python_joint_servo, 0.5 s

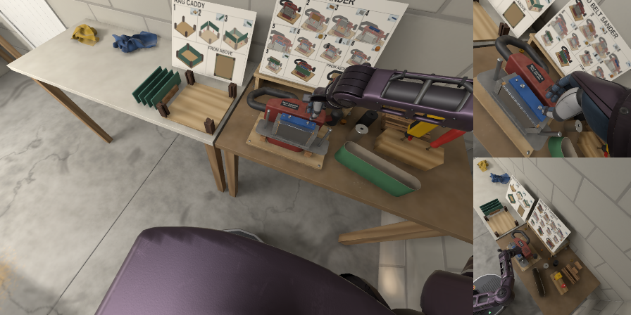R joints 99 36 -112 105 58 -57 73, 548 -79 211, -2 0 -100, 98 17 -2, 16, tips 13 25 104, 20 53 105, 6 54 105, -8 34 54, -18 33 48. Torso joints 725. Base. Head 19 61. Camera 113 19 628, 45 15 -88, 32 -95 0
arm.servo_j([1.733, 0.635, -1.949, 1.830, 1.006, -0.988, 1.266])
arm.gripper.move(0.016)
arm.move_thumb(0.013, 0.025, 0.104)
arm.move_index(0.020, 0.053, 0.105)
arm.move_middle(0.006, 0.054, 0.105)
arm.move_ring(-0.008, 0.034, 0.054)
arm.move_little(-0.018, 0.033, 0.048)
torso.move(0.725)
base.move(0.000, 0.000, 0.000)
head.move(0.324, 1.069)

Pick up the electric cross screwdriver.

arm.servo_j([1.751, 0.640, -1.940, 1.835, 1.033, -1.001, 1.248])
arm.move_thumb(0.013, 0.026, 0.104)
arm.move_ring(-0.008, 0.034, 0.055)
arm.move_little(-0.018, 0.033, 0.049)
